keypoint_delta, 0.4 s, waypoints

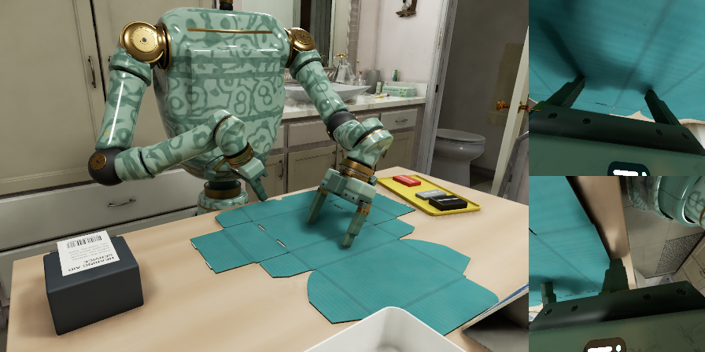R -6 348 846, 40 88 25, -51 -1 86, 0. L 136 354 673, -41 88 -24, 51 0 -86, 107. Base. Camera 372, 0 33 94, 100 0 0

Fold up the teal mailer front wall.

R505474490503500495498500503 L499509500503501498498500505 B500500500
